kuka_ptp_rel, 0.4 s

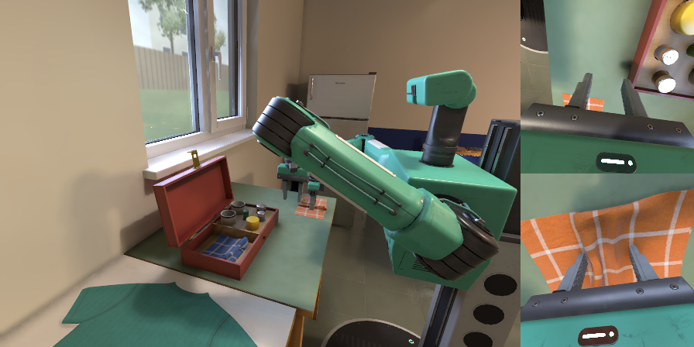R joints 103 74 -108 134 -91 84 -122, 404 -322 13, -1 0 -100, 2 -100 0, 63. L joints 122 8 -106 103 -60 73 -5, 455 -74 142, -1 0 -100, 100 -1 -1, 44. Torso joints 460. Base. Camera 290 775 516, 31 -90 -31, -94 -33 2

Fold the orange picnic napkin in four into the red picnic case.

R: PTP_REL {A1 -0.02, A2 0.23, A3 0.04, A4 0.44, A5 -0.13, A6 0.05, A7 0.23}
R: GRIP(46.1)
